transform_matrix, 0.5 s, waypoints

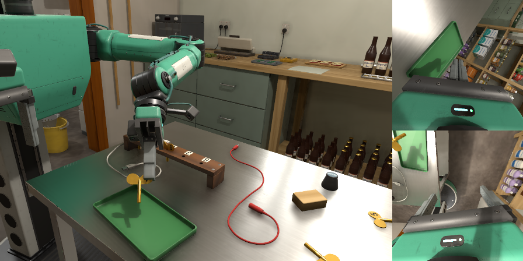R 460 -393 182, 0 0 -100, 0 -100 0, 110. L 615 -222 92, 36 -67 -65, 27 -59 76, 1. Camera 870 -617 382, -35 85 -39, 92 39 3
right matrix: 1.000 -0.001 -0.002 0.460 -0.001 -1.000 0.002 -0.393 -0.002 -0.002 -1.000 0.182; gripper: 0.110
left matrix: 0.895 0.269 0.357 0.615 0.446 -0.592 -0.672 -0.222 0.030 0.760 -0.649 0.092; gripper: 0.001

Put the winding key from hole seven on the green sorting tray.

right matrix: 1.000 0.000 -0.001 0.459 0.000 -1.000 0.001 -0.393 -0.001 -0.001 -1.000 0.183
left matrix: 0.865 0.287 0.412 0.619 0.502 -0.505 -0.703 -0.230 0.006 0.814 -0.580 0.073; gripper: 0.000
